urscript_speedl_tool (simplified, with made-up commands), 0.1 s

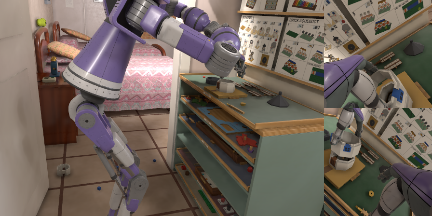R 347 271 1225, 0 100 0, 89 0 45, 96, tips 15 -10 124, 23 105 125, 7 105 126, -10 40 66. L 380 271 1441, 4 100 -6, -95 2 -30, 94, tips 16 9 124, 23 -100 126, 6 -99 126, -10 -43 55. Base. Camera 1235, 2 35 94, 100 -5 0

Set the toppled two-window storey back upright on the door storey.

right: speedl(in_tool([0.000, 0.000, 0.000, 0.00, 0.00, 0.00]), a=5)
right: rq_move(0)
right: set_thumb([0.000, 0.000, 0.000])
right: set_index([0.000, 0.000, 0.000])
right: set_middle([0.000, 0.000, 0.000])
right: set_ring([0.000, 0.000, 0.000])
left: speedl(in_tool([0.008, -0.001, 0.047, -0.02, -0.13, 0.02]), a=5)
left: rq_move(47)
left: set_thumb([0.000, 0.000, 0.000])
left: set_index([0.000, 0.000, 0.000])
left: set_middle([0.000, 0.000, 0.000])
left: set_ring([0.000, 0.000, 0.000])
set_base([0.000, 0.000, 0.00])
